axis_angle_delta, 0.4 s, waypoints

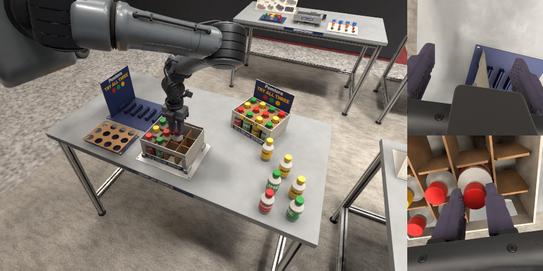R 344 -200 148, 0 0 -100, 26 -97 0, 27. L 576 392 285, 7 0 -100, 32 -95 2, 94. Base. Camera -164 -766 826, 56 46 -68, 64 -77 1

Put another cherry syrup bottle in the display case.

right position: 0.1 0.0 -2.2; rotation: 0.33 -0.94 -0.09 0.3; gripper: 0.0
left position: 0.0 0.0 0.0
base: 0.0 0.0 0.0
